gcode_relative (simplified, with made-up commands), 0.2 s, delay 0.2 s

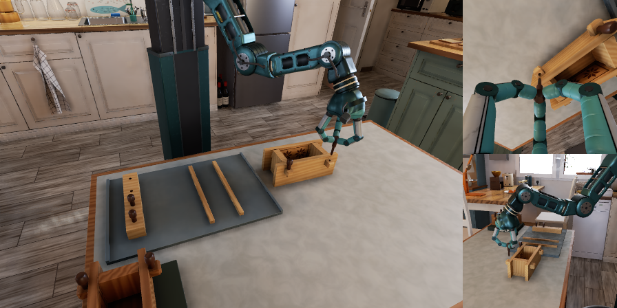R 601 83 134, 0 0 -100, -100 2 0, 12, tips 0 -14 135, 12 7 136, -12 7 136. Base. Camera 899 -566 534, -62 53 -57, 64 77 2

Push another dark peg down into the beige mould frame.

G91 G1 X0.0 Y-0.4 Z-9.8 A0.2 B0.1 C0.0 S0.0
M100 (index) 0.0 0.0 -1.0
M100 (middle) 0.0 0.0 -1.0
